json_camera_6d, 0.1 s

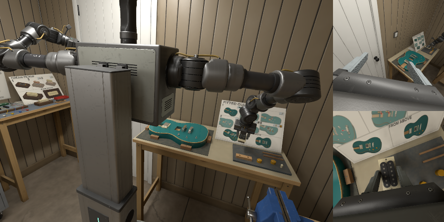R 475 156 990, 20 67 71, 87 21 -45, 45. L -517 -414 1060, 82 17 55, 39 55 -74, 110. Base. Camera 1422, 6 -94 -33
{"right": {"position": [0.475, 0.156, 0.990], "rotation": [0.454, -0.707, 0.543, 0.868, 0.213, -0.449], "gripper": 0.045}, "left": {"position": [-0.517, -0.414, 1.060], "rotation": [0.421, -0.822, -0.384, 0.386, 0.546, -0.744], "gripper": 0.110}, "base": [0.000, 0.000, 0.000]}

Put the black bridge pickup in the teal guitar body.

{"right": {"position": [0.409, 0.139, 1.023], "rotation": [0.435, -0.712, 0.551, 0.880, 0.205, -0.429], "gripper": 0.034}, "left": {"position": [-0.517, -0.414, 1.061], "rotation": [0.421, -0.822, -0.383, 0.386, 0.545, -0.744], "gripper": 0.110}, "base": [0.000, 0.000, 0.000]}
